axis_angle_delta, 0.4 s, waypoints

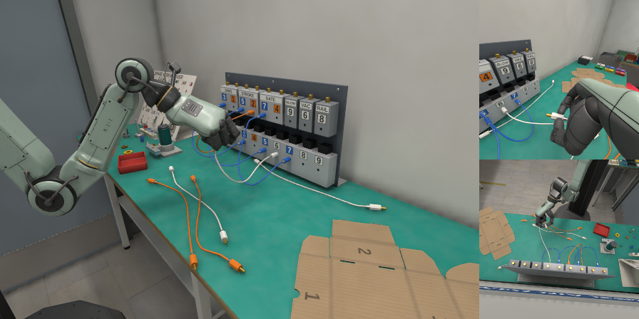R 651 -4 933, 36 37 -86, 71 -71 -1, 1, tips 22 41 128, 24 69 131, 8 54 76, -14 52 67. Base. Camera 547 -690 1194, 19 89 -41, 97 -23 -5

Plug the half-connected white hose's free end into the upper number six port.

position: 8.4 -2.0 1.9; rotation: -0.04 0.01 -1.00 12.1; gripper: 0.0; thumb: 0.1 0.8 -0.3; index: 0.1 -0.8 -0.4; middle: 0.0 0.0 0.1; ring: 0.0 0.0 0.0
